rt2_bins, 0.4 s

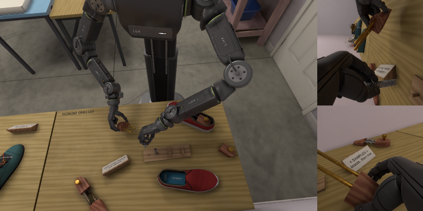R 445 -118 68, 37 66 -66, 87 -50 0, 49, tips 12 8 105, 20 69 106, 5 70 105, -9 36 47, -18 35 43. L 531 30 113, 66 -12 -74, 3 99 -14, 6, tips 13 -30 105, 20 -49 106, 6 -49 106, -8 -35 48, -18 -35 44. Base. Camera 772 163 918, -48 -11 -87, -17 99 -4

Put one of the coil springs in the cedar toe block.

0 128 128 128 128 128 128 147 128 128 128 128 128 128 128 128 128 128 128 128 128 128 128 128 128 148 80 162 124 255 128 128 128 128 128 128 128 128 128 128 128 128 128 128 128 128 128 128
